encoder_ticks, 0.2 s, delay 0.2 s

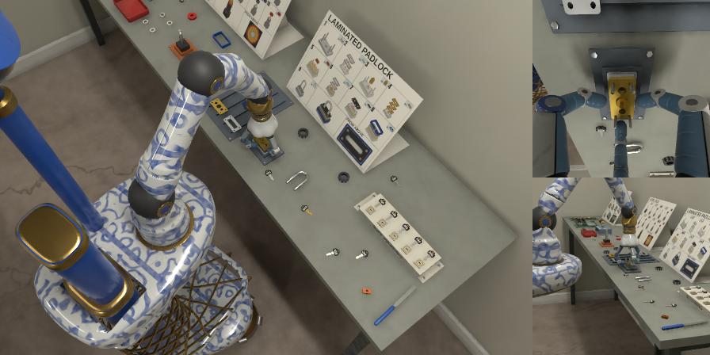R joints 7 31 7 117 -16 33 59, 463 -28 25, -1 -8 -100, 69 -72 5, 44, tips 0 -30 132, 26 16 133, -25 14 132. Torso joints 541. Base. Camera -172 -545 1285, 38 31 -87, 62 -78 0
2130,2402,2132,3382,1870,2427,2717,44,0,-30,132,26,16,133,-25,14,132,541,0,0,2048

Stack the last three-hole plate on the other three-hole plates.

2134,2384,2137,3381,1877,2446,2710,44,0,-30,133,26,15,132,-26,14,132,541,0,0,2048
